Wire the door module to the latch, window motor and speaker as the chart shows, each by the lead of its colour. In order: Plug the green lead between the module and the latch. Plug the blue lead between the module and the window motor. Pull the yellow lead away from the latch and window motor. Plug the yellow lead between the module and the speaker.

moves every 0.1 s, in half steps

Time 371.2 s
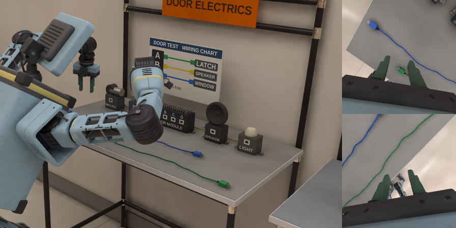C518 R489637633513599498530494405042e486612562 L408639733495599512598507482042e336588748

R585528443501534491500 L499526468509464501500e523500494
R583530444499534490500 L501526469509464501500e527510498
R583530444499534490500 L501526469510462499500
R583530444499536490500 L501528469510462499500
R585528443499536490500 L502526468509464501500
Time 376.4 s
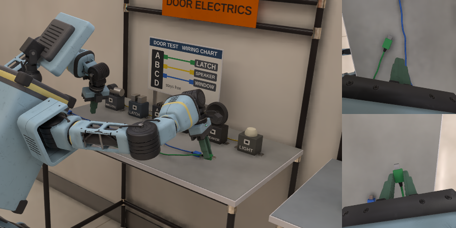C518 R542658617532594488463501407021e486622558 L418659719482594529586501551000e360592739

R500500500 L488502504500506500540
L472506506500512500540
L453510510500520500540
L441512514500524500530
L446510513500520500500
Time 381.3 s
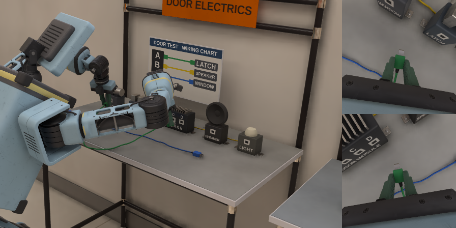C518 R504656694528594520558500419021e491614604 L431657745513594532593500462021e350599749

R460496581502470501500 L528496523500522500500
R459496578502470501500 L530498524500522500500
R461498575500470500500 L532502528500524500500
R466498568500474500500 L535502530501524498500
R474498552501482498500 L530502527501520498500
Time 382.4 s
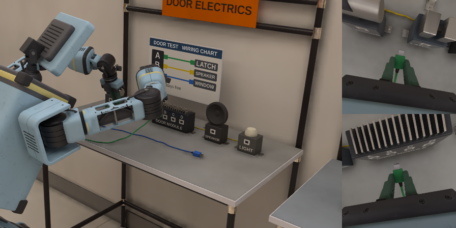C518 R492655716521594527579500439021e486614624 L442657754521594527579500439021e354604749

R493502515 L514502493
R484504528 L533504486
R474508545 L551508480
R469512552 L558510476
R472516546 L552516481e549506468
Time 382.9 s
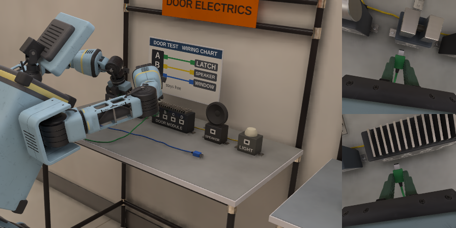C518 R486657726521594527579500439021e482614633 L453659750520594527580500439021e363606744

R483520534 L538520489e537508476
R493518522 L523518498
R499514513 L515514503
R503510509 L508508505
R505506508 L506506506
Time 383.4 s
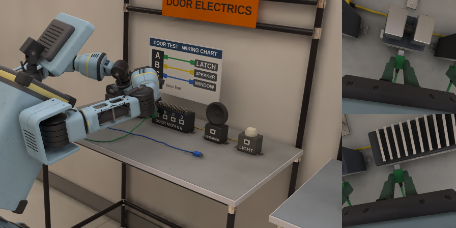C518 R485661731521594527579500439021e479616638 L458663750521594527580500439021e369608740

R506504506 L505504508
R506502506 L505504508
R506502506 L505502508
R507502507 L504502505
hold
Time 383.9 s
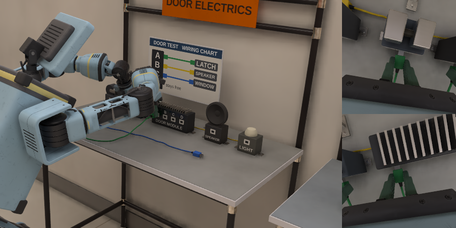C518 R486661732521594527580500439021e478617640 L459664751521594527580500439021e370609740

hold
hold
R504502505 L506502506
R507502507 L508502510
R510502511503500499500 L510500514501500498500
R512502515 L511500516
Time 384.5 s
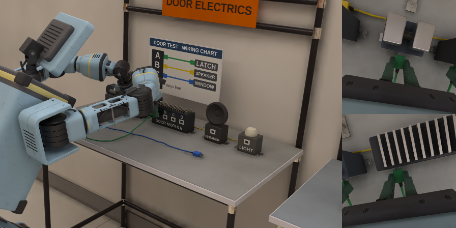C518 R487661732520594527580500439021e477617641 L460664752521594527579500439021e371610739

R512500515504500498500 L512500518504500498500
R514500516 L512500518
R510500514 L512500518
hold
hold
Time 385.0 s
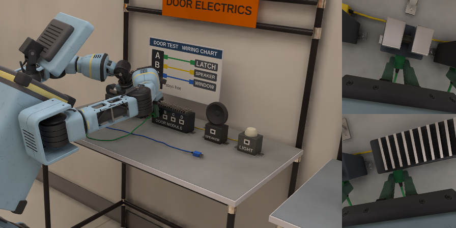C518 R487661733521594527580500440021e476617642 L461664753520594528579501439021e372610738

R506500506 L505500508501500498500
R502500504501500498500 L501500503
R500500500 L500500500
R498500499500500500500 L498500499498498499500
hold
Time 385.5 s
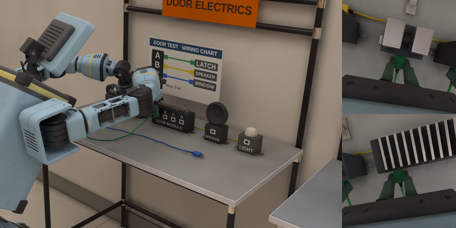C518 R487661733521594527580500440021e477617641 L461664753521594528580500439021e372610739

L498500499500500500500
hold
hold
R500500500500500500521 L498500499499500502521
R500498500 L498498499
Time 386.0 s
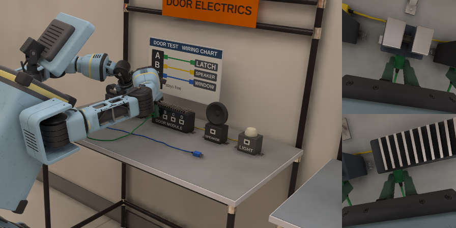C518 R487662733521594527580500440025e477617641 L461664753521594528579500439023e371610739

R497490498 L497490498
R495480492 L494480494500498500500
R497470479500504500500 L479470489500494500500
R502466461499510502500 L462464485500488500500
R510472437499518502500e525474450 L438470486500478500500
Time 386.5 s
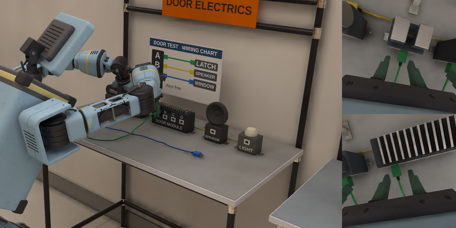C518 R487656729522594527578500437042e479614637 L456658751520594529582500443042e368605740

R518482417500526500500 L419482486500470500500
R525490406500530500500 L409490489500464500500
R527492406500532500500 L410494492500462500500
R533496412500534500500 L418500497499460502500
R537500421499534502500 L428502504499460502500e461484513
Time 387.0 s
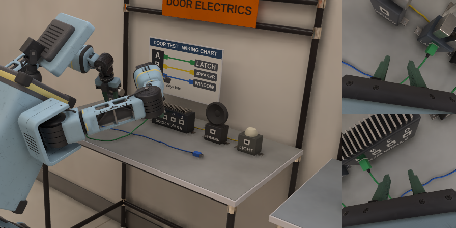C518 R493652705528594521558500418042e487610618 L434655749510594534596500472042e353599747

R539504432499536502500 L438504508499462502500e466484509
R542504439497536501500 L441504510499462502500
R544504443498536499500 L441506510500462500500
R544504443500536500500 L441504510500460500500
R542504442500536500500 L441504510498462499500
